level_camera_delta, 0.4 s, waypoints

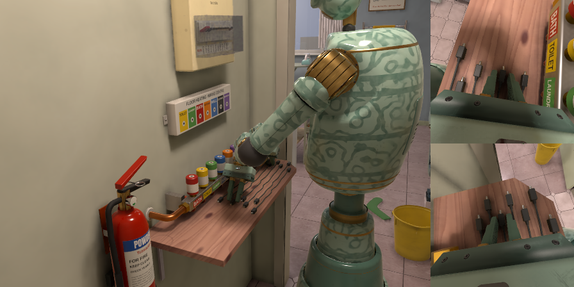R 224 594 1539, 28 81 52, 89 0 -46, 20. L 42 595 1193, -27 81 -53, -89 0 46, 24. Base. Camera 615, -1 31 95, 100 4 0

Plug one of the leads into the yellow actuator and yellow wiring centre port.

R500503500500499500499 L500502500500500499501 B500500500
